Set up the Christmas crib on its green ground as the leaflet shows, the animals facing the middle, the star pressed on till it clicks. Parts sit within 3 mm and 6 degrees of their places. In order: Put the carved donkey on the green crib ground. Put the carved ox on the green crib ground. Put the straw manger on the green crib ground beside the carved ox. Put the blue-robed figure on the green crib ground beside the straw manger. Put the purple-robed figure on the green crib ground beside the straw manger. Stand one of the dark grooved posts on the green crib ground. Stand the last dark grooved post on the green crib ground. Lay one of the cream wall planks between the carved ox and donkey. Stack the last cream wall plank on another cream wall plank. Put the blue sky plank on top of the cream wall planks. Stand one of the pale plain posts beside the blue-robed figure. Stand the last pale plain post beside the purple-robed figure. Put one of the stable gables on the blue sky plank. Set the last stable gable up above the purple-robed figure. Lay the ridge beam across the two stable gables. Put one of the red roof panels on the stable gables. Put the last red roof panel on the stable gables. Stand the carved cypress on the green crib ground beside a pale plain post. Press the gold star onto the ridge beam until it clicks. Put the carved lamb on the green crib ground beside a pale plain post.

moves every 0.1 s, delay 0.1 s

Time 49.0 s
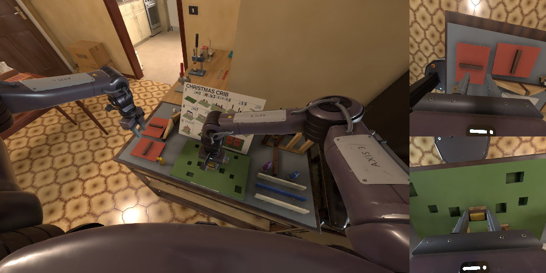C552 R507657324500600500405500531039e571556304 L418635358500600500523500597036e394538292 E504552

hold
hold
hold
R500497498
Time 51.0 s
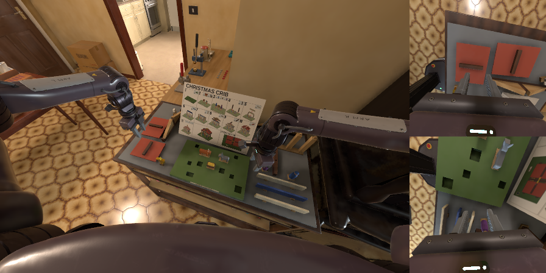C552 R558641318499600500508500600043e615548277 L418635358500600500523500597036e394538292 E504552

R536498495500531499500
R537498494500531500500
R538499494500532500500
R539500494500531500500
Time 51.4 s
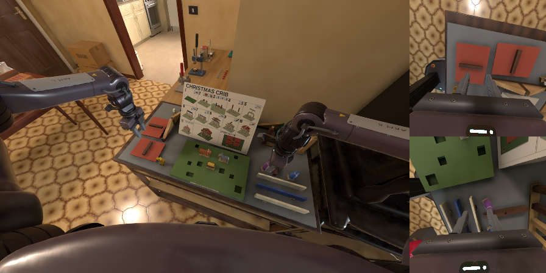C552 R575641317500600500554500584043e623549265 L418635358500600500523500597036e394538292 E504552

R541500494500530500500e510500475
R543499493500530500500e508498476
R541499494500527500500
R539500494500523499500
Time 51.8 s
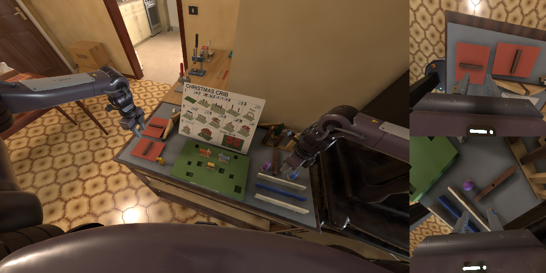C552 R593641315499600500585501552043e628550253 L418635358500600500523500597036e394539292 E504552

R533503495500518499500
R526505496500513500500
R515507497500508500500
R506508498
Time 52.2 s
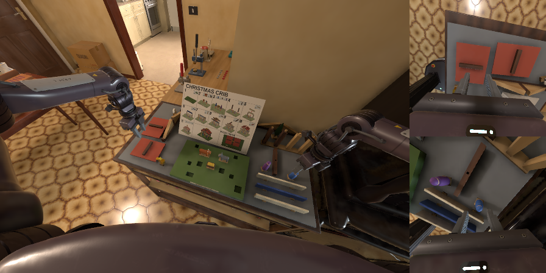C552 R605643313499600500595501532043e629551248 L418635358500600500523500597036e394539293 E504552

R501505499
R499501499
hold
hold
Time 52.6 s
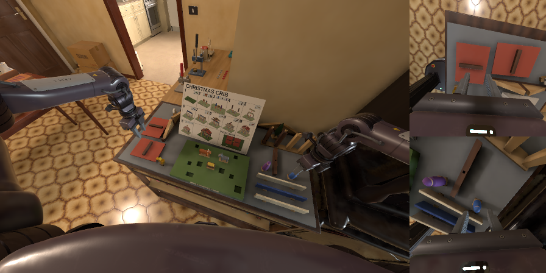C552 R605645313500600500595500532043e629551248 L418635358500600500523500597036e394539292 E504552

hold
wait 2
R498499499
hold
hold
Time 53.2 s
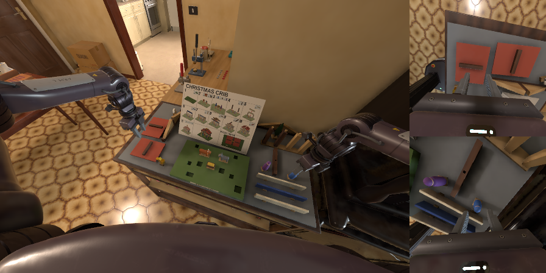C552 R605645313500600500595500532043e629551248 L418635358500600500523500597036e394539292 E504552

R499499499
hold
R499500499
R500506499
R500513499
R500520499
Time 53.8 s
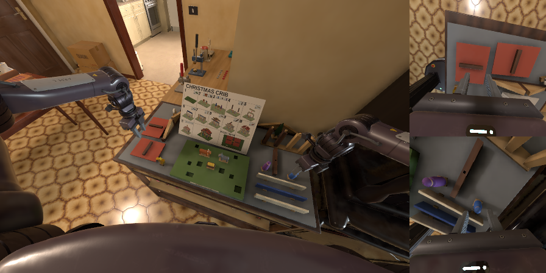C552 R605648313500600500595500532043e629552249 L418635358500600500523500597036e394539293 E504552

R500524499500501500500
R499523499
R499518499
R499512498
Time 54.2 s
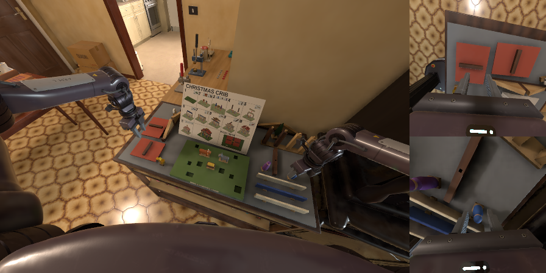C552 R604657313500600500595500532043e628554251 L418635358500600500523500597036e394539292 E504552

R500508499
hold
hold
R499499499500500500460
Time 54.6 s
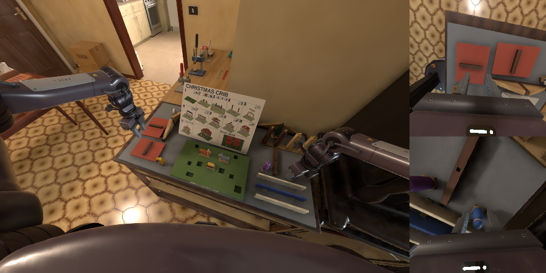C552 R605660313500600500595500532043e628555252 L418635358500600500523500597036e394539292 E504552

R499499499500500500460
R500499499500500500460
hold
R500499499500500500466
hold
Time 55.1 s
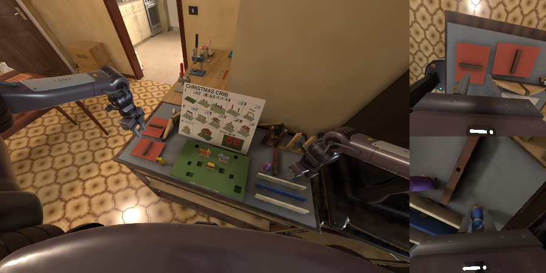C552 R605660313500600500595500532024e628555253 L418635358500600500523500597036e394539292 E504552

hold
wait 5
R499491498
R498483499
R490480499500498500500
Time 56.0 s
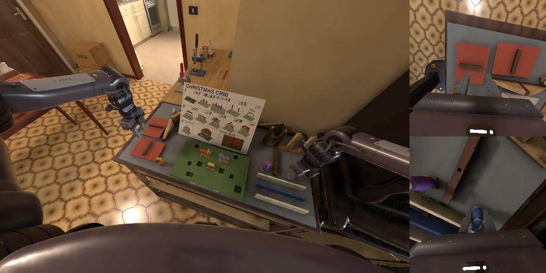C552 R604657313500600500595500532024e628554251 L418635358500600500523500597036e394539292 E504552

R480479500500495500500
R466479501500490499500e496493516
R454479502500486500500e493493525
R448480503500484500500e491494529
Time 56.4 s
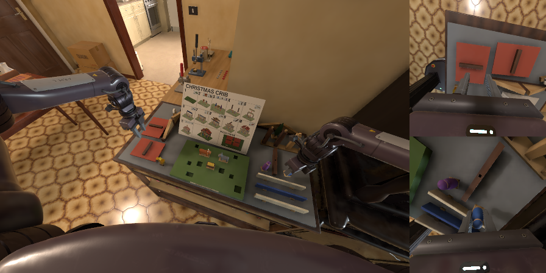C552 R593649314500600500591500542024e628552254 L418635358500600500523500597036e394539293 E504552

R446482503500482500500e486495533
R446483505500480500500e483494537
R445485506500478500500e475488543
R444489508500477500500e469481546
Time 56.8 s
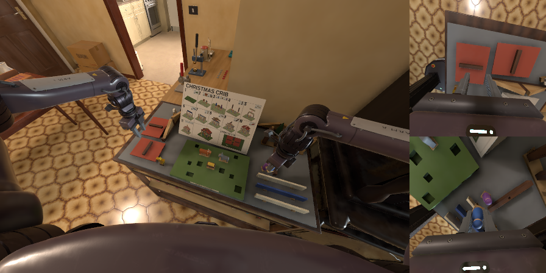C552 R566640316501600500572499570024e619547272 L418635358500600500523500597036e394538292 E504552

R444491509500477501500e464480544
R445492509499476501500e460486541
R446492509500476500500e458489537
R445493509500477500500e453484534
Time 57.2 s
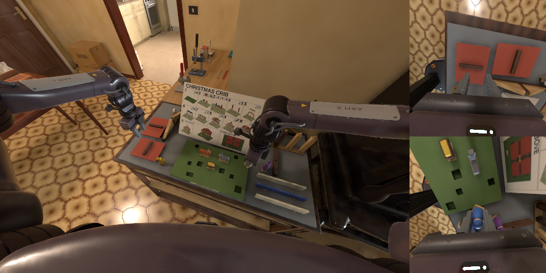C552 R542636320501600500541500591024e602540289 L418635358500600500523500597036e394538292 E504552

R445495510500477501500e450487530
R445499510500477501500e449496526
R446504508501479501500
R448511507501481500500
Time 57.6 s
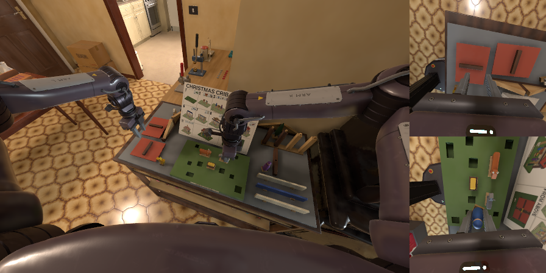C552 R517636325500600499508501600024e580537301 L418635358500600500523500597036e394538292 E504552

R452516506501483500500
R459519505500486501500
R466519504500489501500
R475519503501492501500
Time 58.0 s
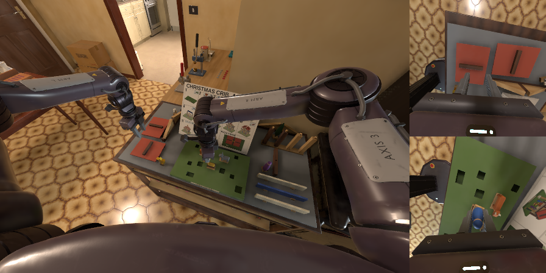C552 R498645327500600499485501599024e561543305 L418635358500600500523500597036e395538292 E504552

R483517502501494500500
R492513500
R498510499
R501505499
